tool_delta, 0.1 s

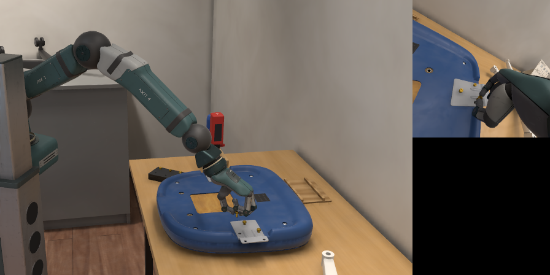R 98 680 1269, 0 100 1, 93 0 -36, 1, tips 17 34 107, 18 57 108, 6 43 70. Base. Camera 787, 1 34 94, 100 -3 0

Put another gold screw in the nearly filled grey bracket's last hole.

R479512519500499503499t500501500i500499500m500500500 B500500500
